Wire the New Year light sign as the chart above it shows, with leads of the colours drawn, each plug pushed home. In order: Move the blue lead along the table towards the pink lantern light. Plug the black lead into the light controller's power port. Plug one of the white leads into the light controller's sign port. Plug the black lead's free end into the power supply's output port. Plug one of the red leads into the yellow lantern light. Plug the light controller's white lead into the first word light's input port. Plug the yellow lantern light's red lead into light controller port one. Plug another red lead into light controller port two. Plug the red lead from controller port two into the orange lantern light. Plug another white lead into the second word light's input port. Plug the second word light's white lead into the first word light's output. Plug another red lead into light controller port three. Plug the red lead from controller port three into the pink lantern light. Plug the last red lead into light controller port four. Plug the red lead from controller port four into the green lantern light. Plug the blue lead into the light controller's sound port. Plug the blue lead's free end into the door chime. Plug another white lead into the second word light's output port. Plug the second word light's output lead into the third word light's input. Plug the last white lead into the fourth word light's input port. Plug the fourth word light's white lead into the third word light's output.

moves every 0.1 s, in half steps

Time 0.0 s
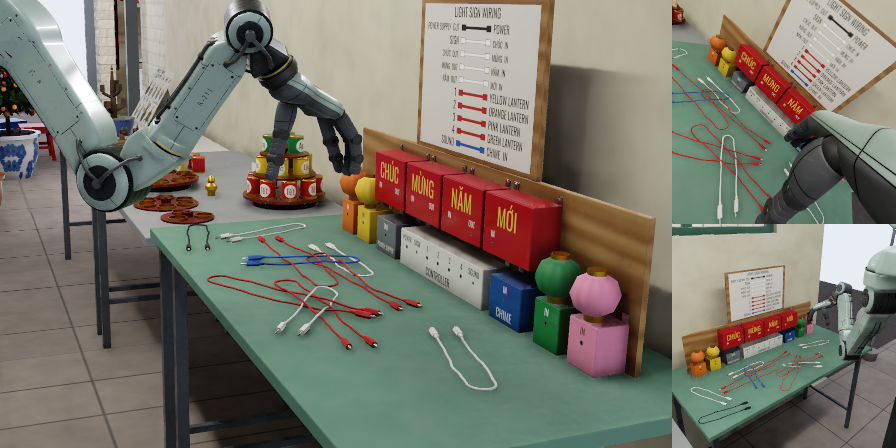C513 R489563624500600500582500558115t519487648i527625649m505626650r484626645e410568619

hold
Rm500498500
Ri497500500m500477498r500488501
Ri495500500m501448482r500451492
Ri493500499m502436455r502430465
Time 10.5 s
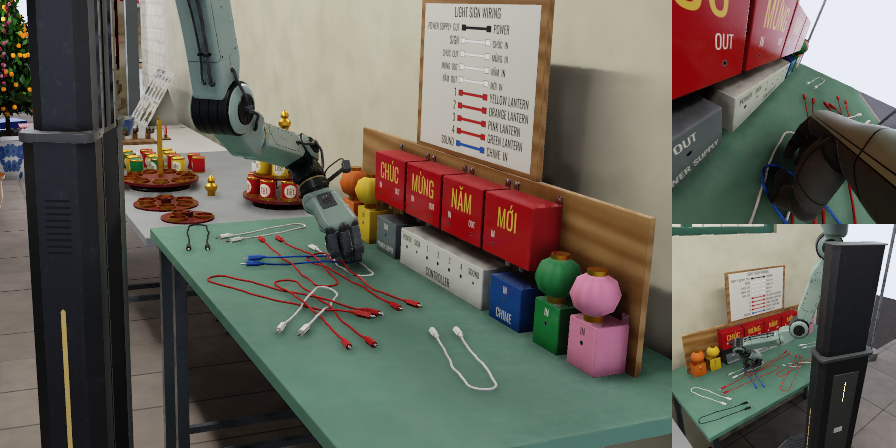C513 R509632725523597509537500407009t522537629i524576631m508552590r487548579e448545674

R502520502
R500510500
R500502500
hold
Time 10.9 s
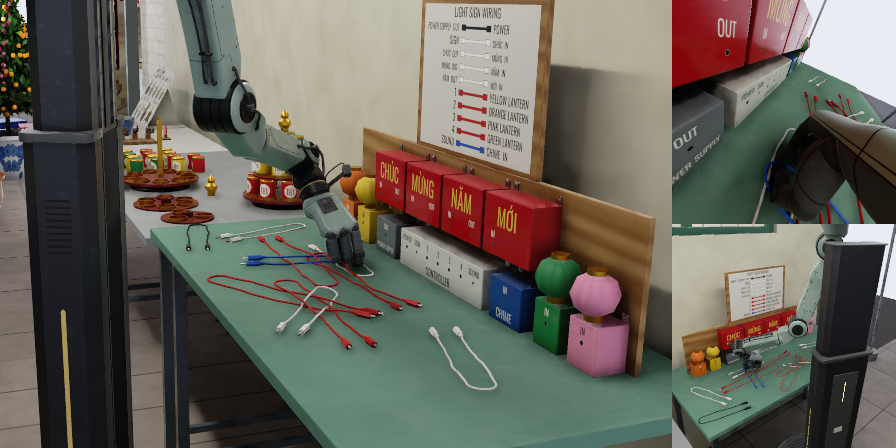C513 R509634725523597509537500407009t522537629i524576631m508552590r487548579e448544675

hold
R500502500t500504500i500496500
Rt500506500i500495500
Rt500505500i501494500
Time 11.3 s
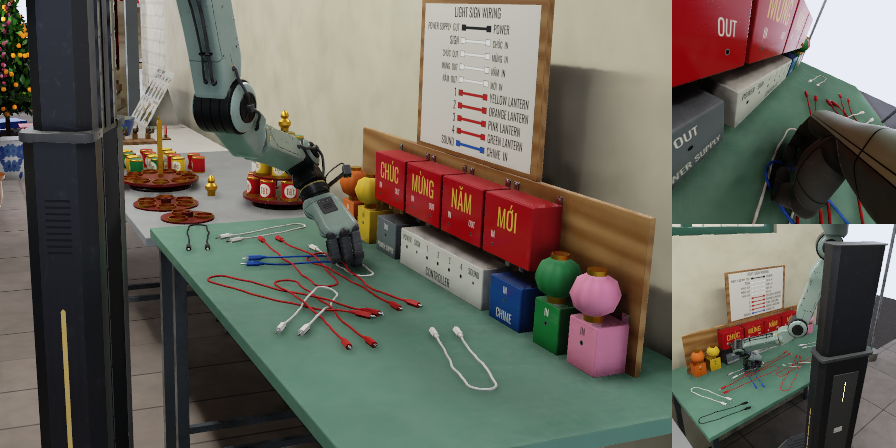C513 R509634725523597509537500407003t522541629i524573631m508552590r487548579e449544675

Ri501494500
Ri501494500
Rt500502500i501494500
Rt500503500i501494500
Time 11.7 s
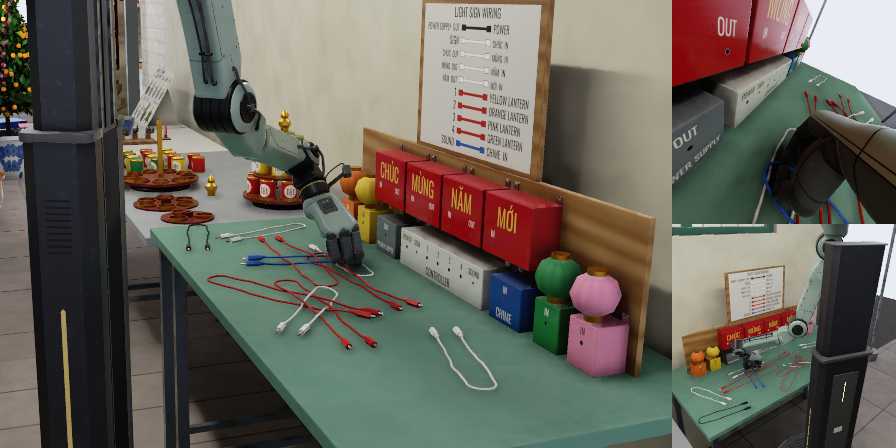C513 R509634725523597509537500407000t523543629i525565631m508552590r487548579e449544675

Rt499504500i500495499
Rt499504500i500495498
Rt500504500
Rt500505500i500499499
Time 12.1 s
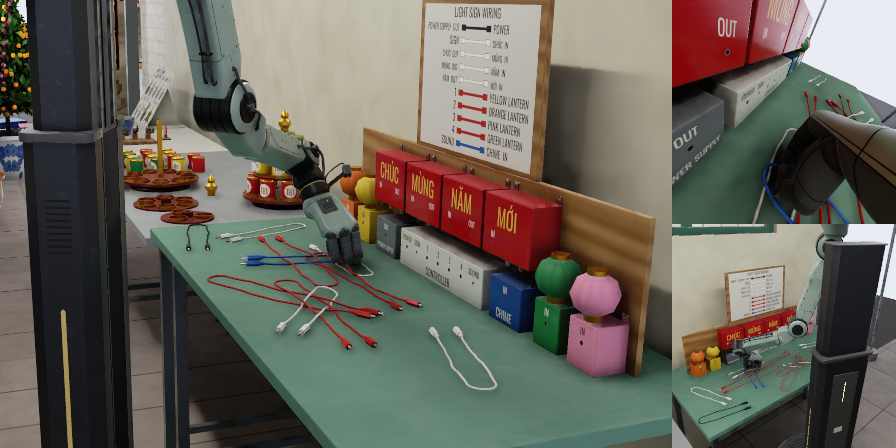C513 R509634725523597509537500407000t522546629i525563631m508552590r487548579e449544675

Rt501504498i501495497m500500499
Rt502512493i503487492m500500497r500501497
Rt503519488i505480486m500499496r500500496
Rt503521487i505480485m500500496
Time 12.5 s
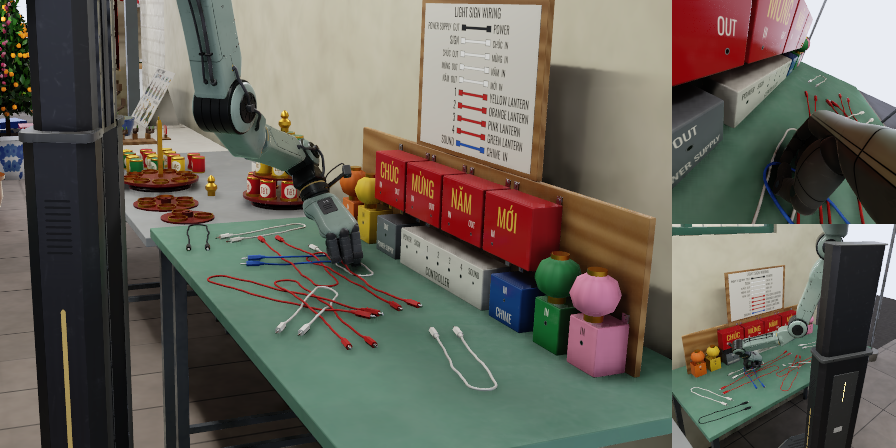C513 R509634725523597509537500407000t523547628i525562631m508552587r487549576e449544675

Rm500500496r500500497
Rm500500496r500500497
Rt502516491i504484489m500500496r500500497
Rt502512493i503487492m500500496r500501497
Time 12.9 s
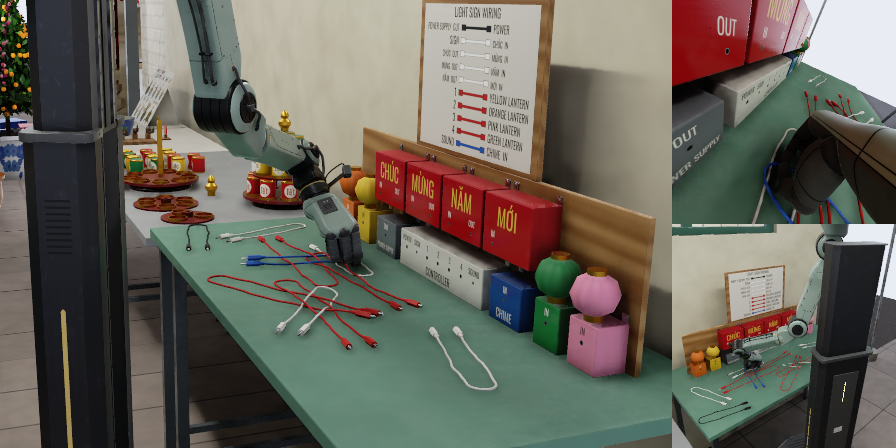C513 R509634725523597509537500407000t523547628i525562631m508552582r487548573e449544675

R502498500t501509495i502490494m500500496r500501497
R512490502m500500496r500501497
R525480506m500500497r500501497
R531470508m500501498
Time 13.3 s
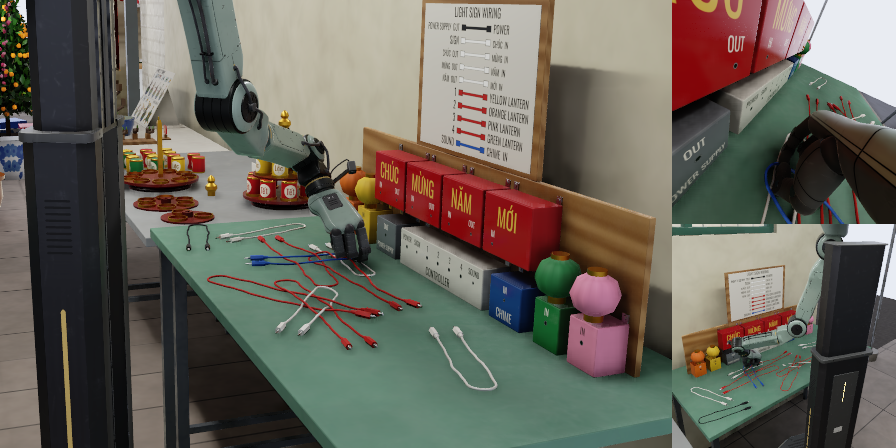C513 R513631726522597509538500407000t524546629i527562631m508552577r486550569e449544676

R531466508r500501498
R525468506m500502499r500502499
R519472507m500501499
R510484503
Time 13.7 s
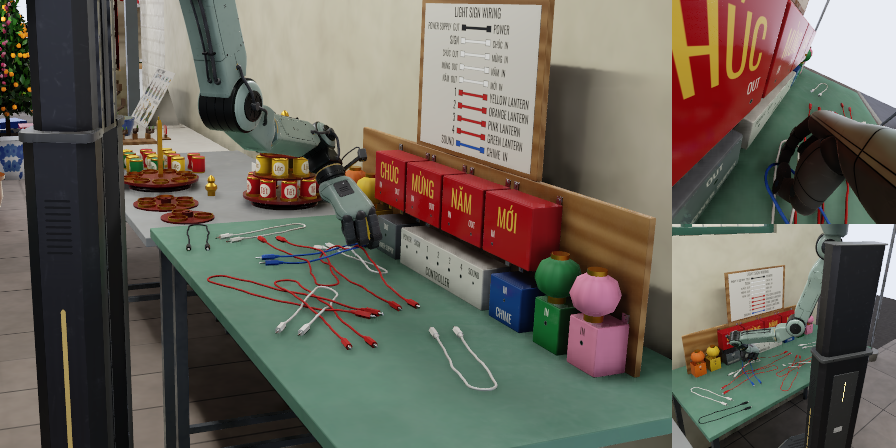C513 R518625727523597509537500407000t523546629i527562631m508554576r486552567e451544677

R504494501
hold
hold
hold
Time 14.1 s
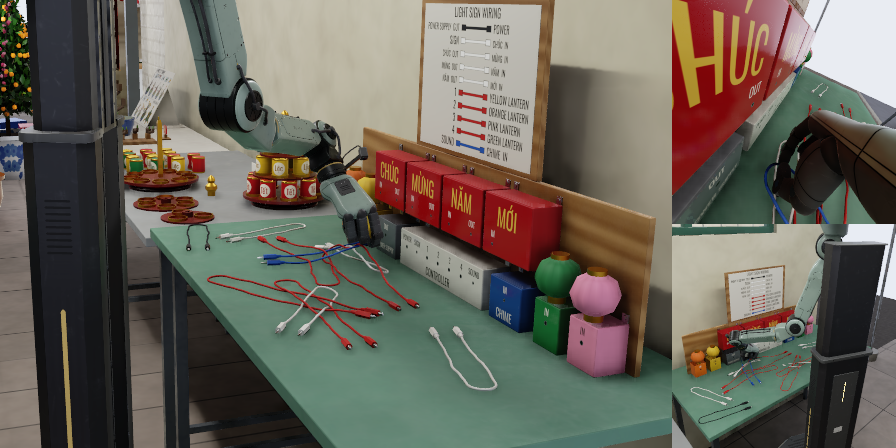C513 R518625727523597509537500407000t523546629i527562631m508554576r486552567e451543677

hold
hold
hold
hold
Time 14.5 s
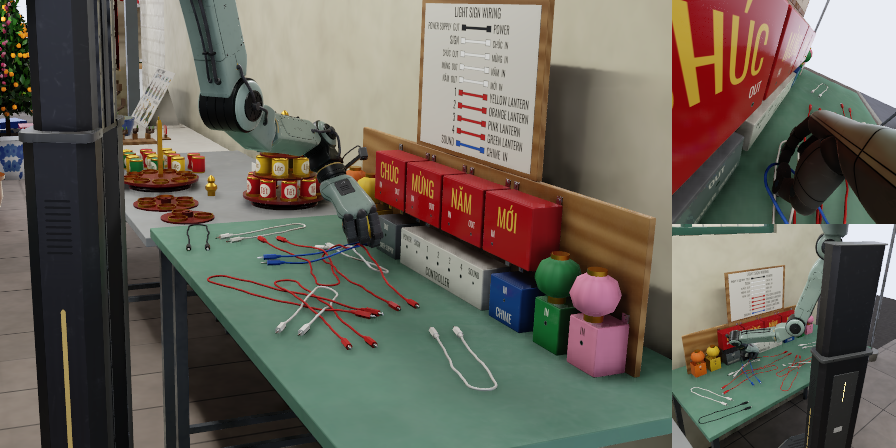C513 R518625727523597509537500407000t523546629i527562631m508554576r486552567e451543677

R498476500
R496450501
R496434501500498500500t500511494i500489493
R496426501502496498500t501513493i501487491
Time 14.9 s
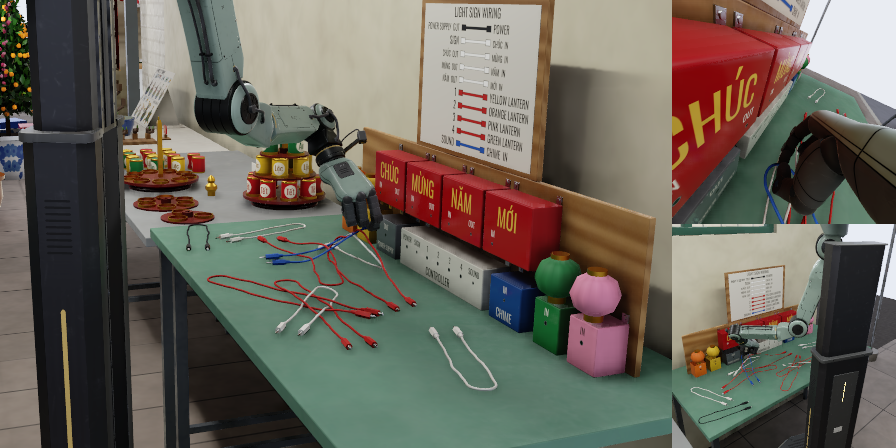C513 R517613727523597510539500408000t524546629i527562631m508554576r486552567e450544674

R494424499503496493500t501515491i501485489
R492424499504494489500t502517490i502483488
R490424499504490487500t503519489i504481487
R490424501504490487500t503521487i504480485
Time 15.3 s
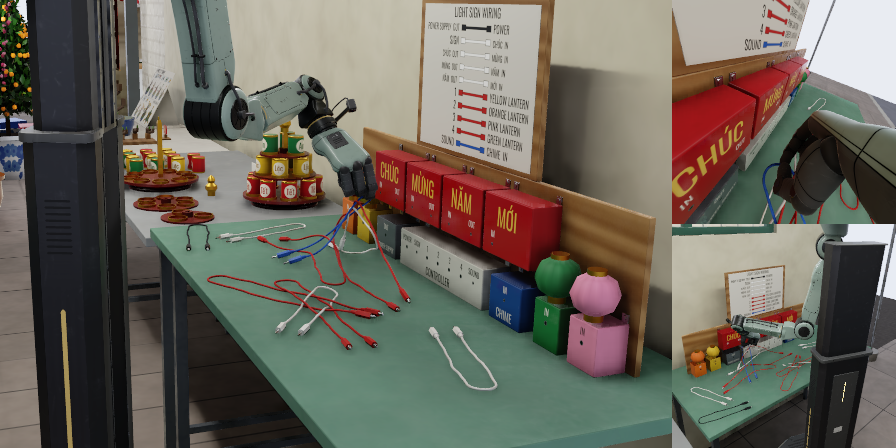C513 R516596727529595515544500410000t522547629i525561631m508554575r486552567e445546668

R490424499506490487500
R490424499508488485500
R488426500508488485500
R488426498508490485500
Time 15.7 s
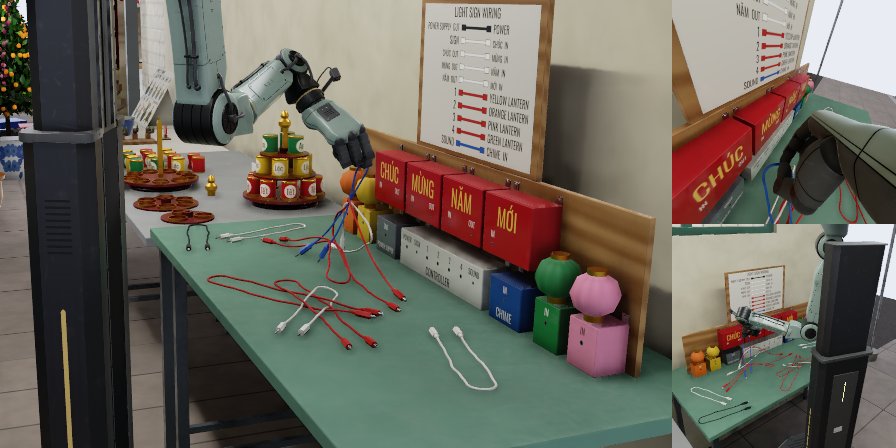C513 R513580728537590523552500414000t523547629i526561631m508554575r486552567e442548661

R488424500508490485500
R488426500508490487500
R490426499508490489500
R490428499506490489500
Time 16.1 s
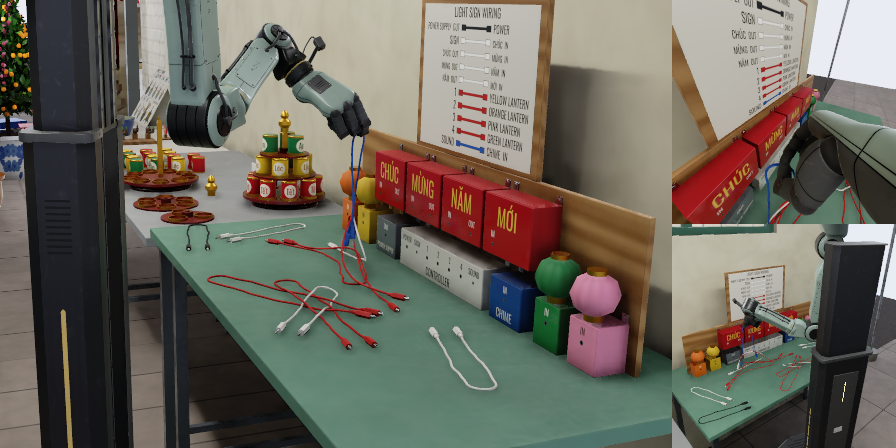C513 R511563728543584531558500419000t523547629i526561631m508554575r486552567e439548657

R490436499505494491500
R492450499505496493500
R496472501
hold
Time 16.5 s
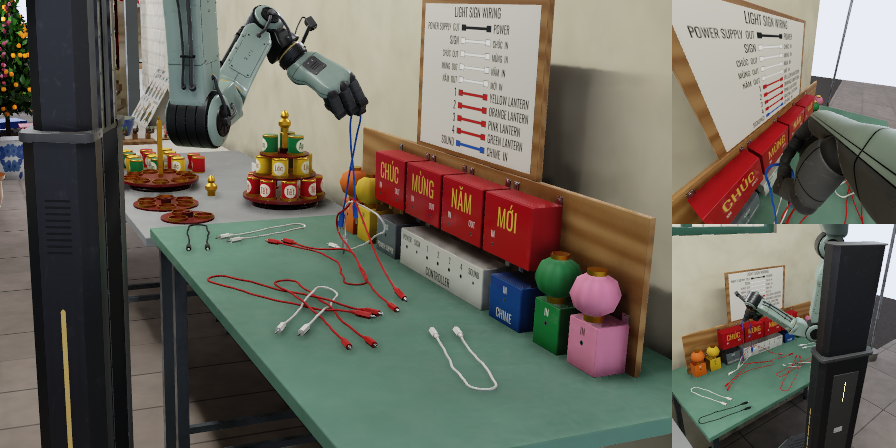C513 R510554728546582535560500420000t523547629i526561631m508554575r486552567e439548657

hold
hold
hold
hold
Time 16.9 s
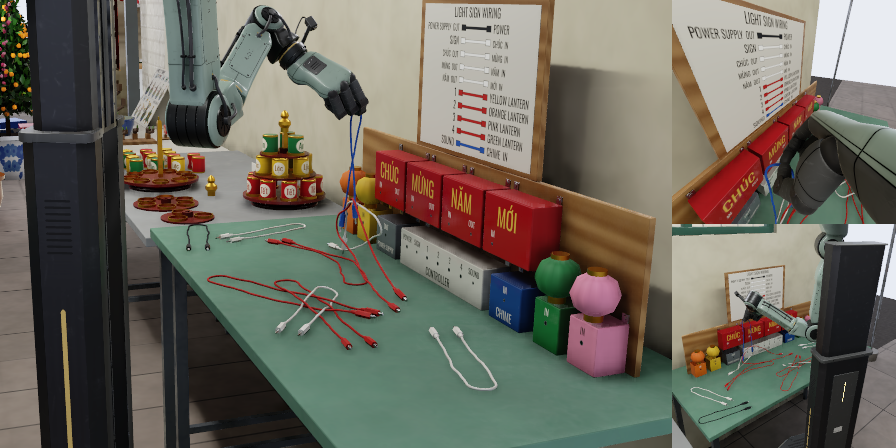C513 R510554728546582535560500420000t523547629i526561631m508554575r486552567e439548657

hold
R480498489505500493500
R460494476510500486500
R448494465517500477500
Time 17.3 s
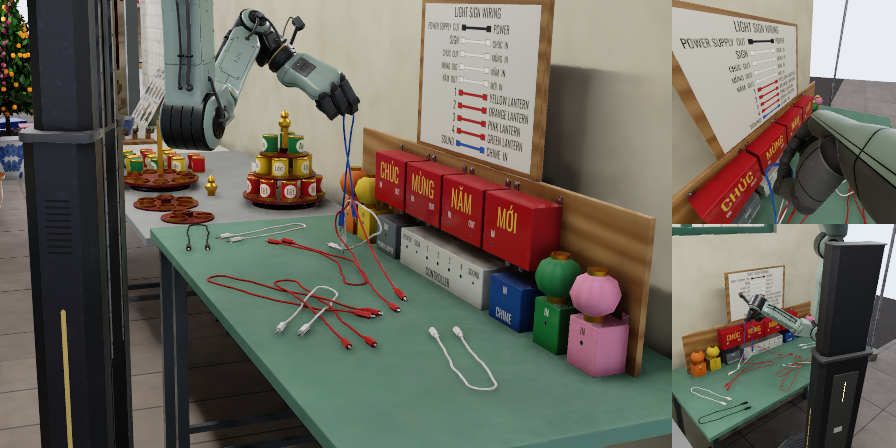C513 R504553725552576539560500420000t523547629i526561631m508554575r486552567e437548651

R446494459522500472500
R449496455524500470500
R454498450522500471500
R457500444517500477500
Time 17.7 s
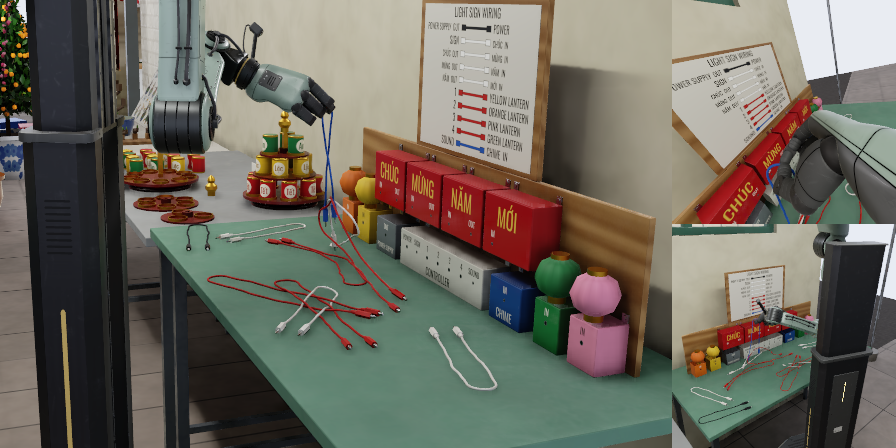C513 R494551715566556550560500420000t523547629i526561631m508554575r486552567e436547629

R462502437512500484500
R471502429507500493500
R479504426
R487506435500500500500
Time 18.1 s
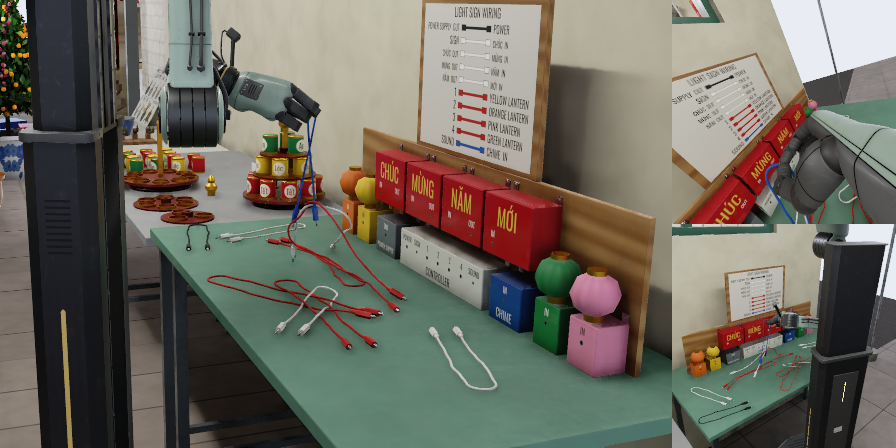C513 R488551700569550553561500420000t523547629i526561631m508554575r486552567e444541611

R491506449
R496502472t503521487
R499500492
Rt503520488i504481486
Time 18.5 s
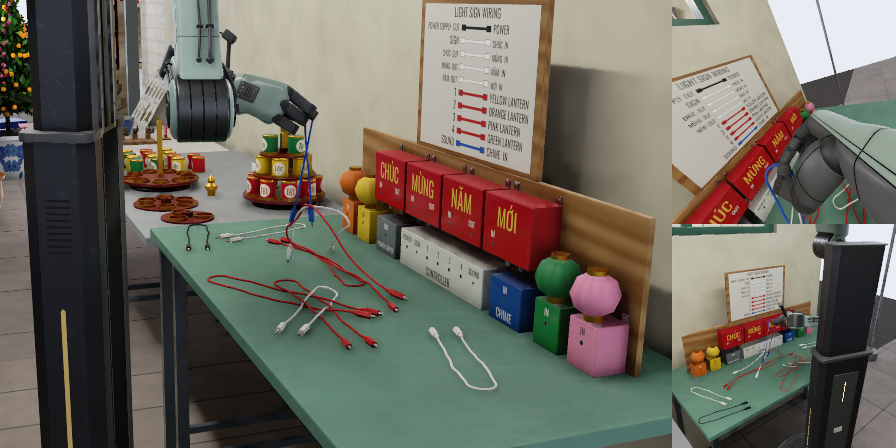C513 R487552694569550553561500420000t523547629i526561631m508554575r486552567e448538605

Rt502516491i503485490m500501499r500500499
Rt501511494i502488493m500501498r500500498
Rt501510495i502490494m500500499r500500499
hold
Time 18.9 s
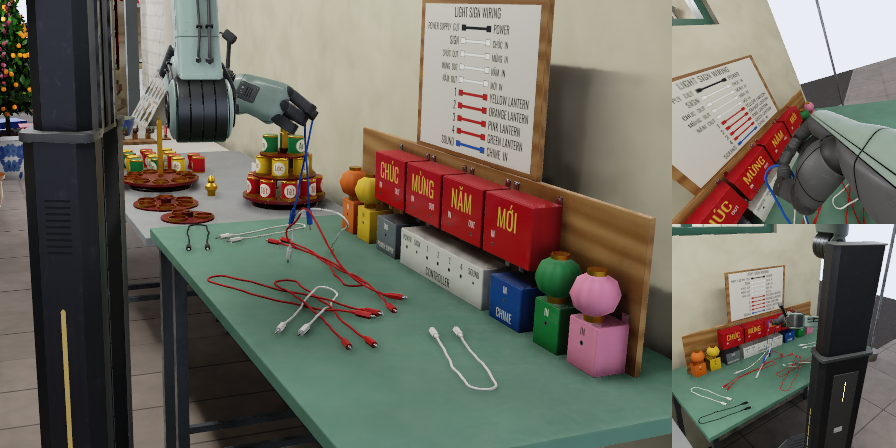C513 R487552694569550552560500420000t522546629i525562631m508555574r486552566e448538605

Ri502489493m500499501r500500501
hold
Rm500500501
hold
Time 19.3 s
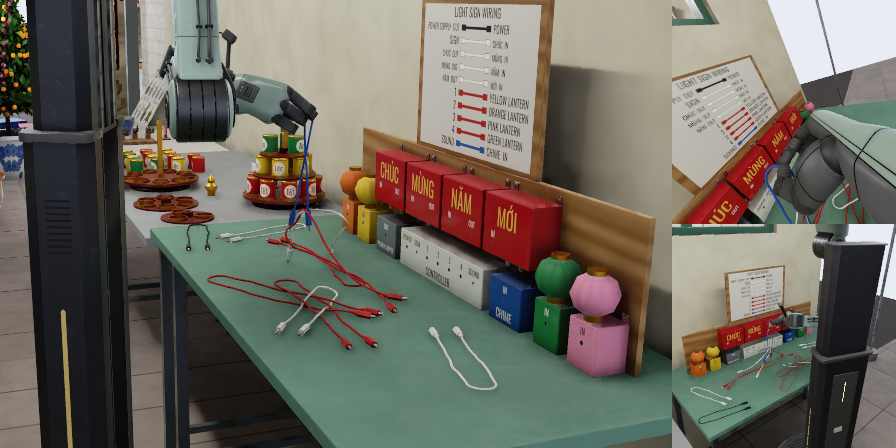C513 R487552695569550552560500420000t522546629i525562631m508554575r486552567e448538605

hold
hold
hold
hold
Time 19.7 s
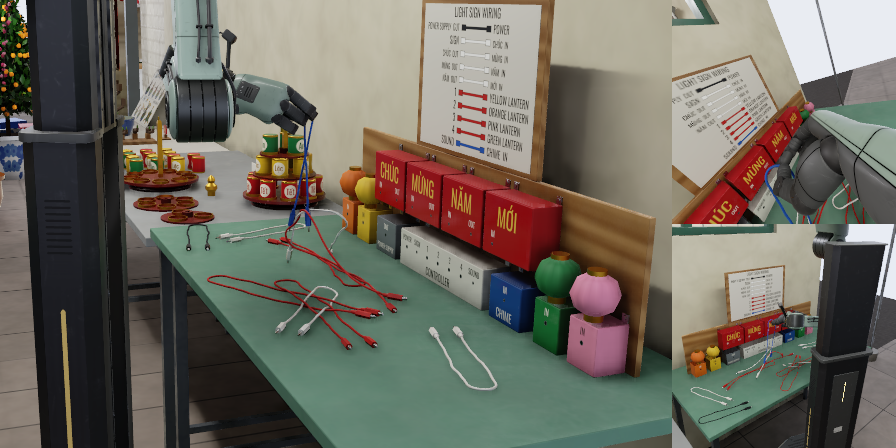C513 R487552695569550552560500420000t522546629i525562631m508554575r486552567e448538605

hold
R508522497
R517546493
R523562491t502512493i503488492
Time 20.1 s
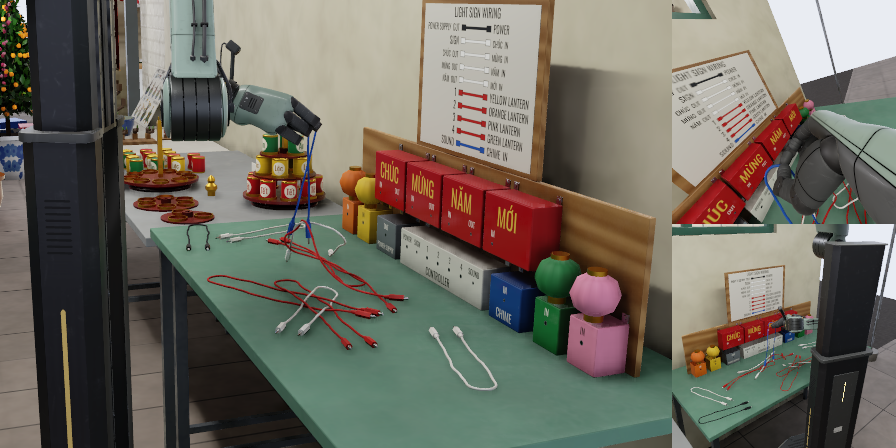C513 R489557694569550552560500420000t522546629i525562631m508554575r486552567e446537603

R525568488t502515492i503486491
R527570488498502498500t503517490i504484489
R529570488496506499500t503519489i504483488
R532566485491512495500t503521487i504481485
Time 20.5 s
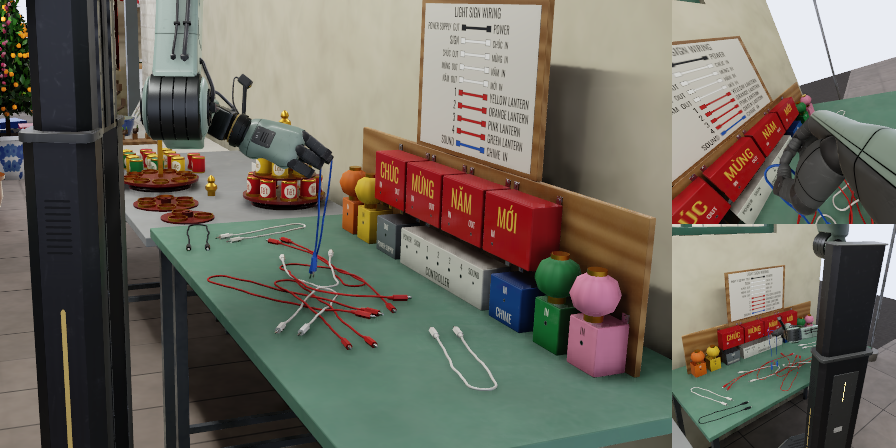C513 R496574691572550549558497418000t522546629i525562631m508554575r486552567e439537602

R536560483487518494500t504522486i505479484
R539548478487526494500
R543536476487532494500
R539522476487536496500
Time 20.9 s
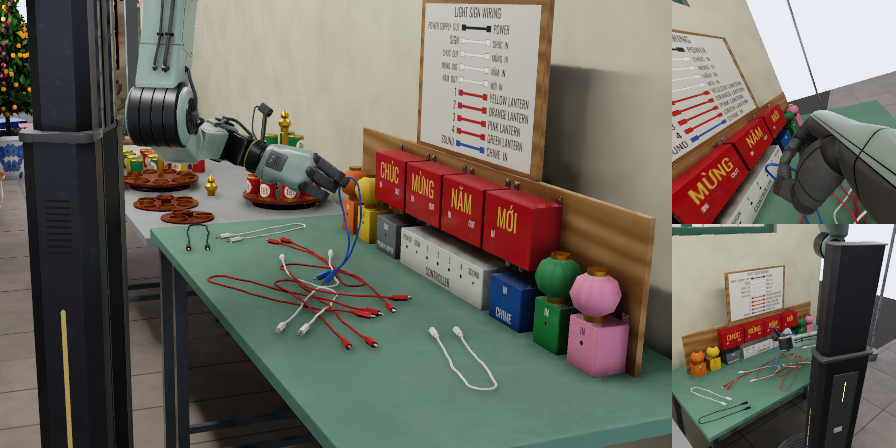C513 R505584685582549529540486409000t522547629i525562631m508554575r486552567e431541612

R535514479490536497500
R533508479492538497500
R533504479494538499500
R537502476494538499500
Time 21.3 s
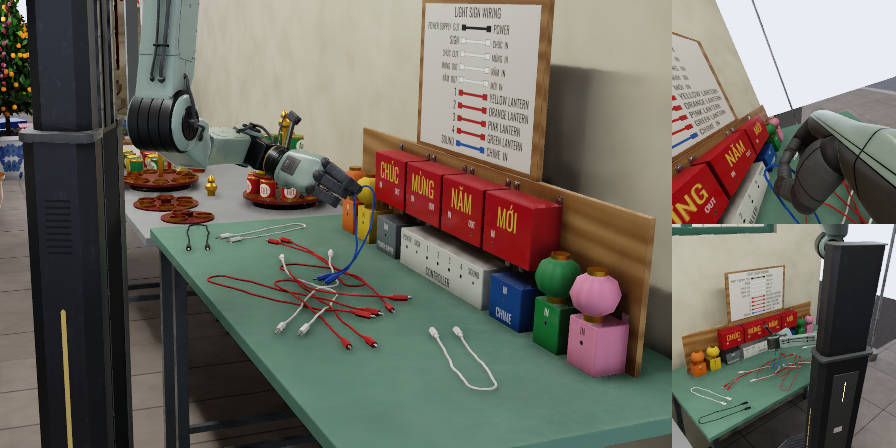C513 R513586679587549502514481403000t522547629i525562631m508554575r486552567e429546626

R544502471496538501500
R553502464498532500500
R559502459498524500500
R560502455500514500500
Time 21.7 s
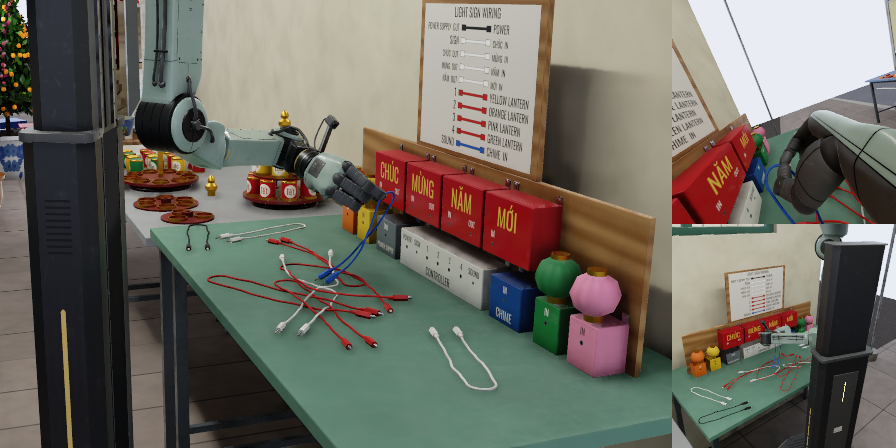C513 R525586670585549483493479402000t522547629i525562631m508554575r486552567e430548639

R560502455
R551502462
R538500472
R520500487
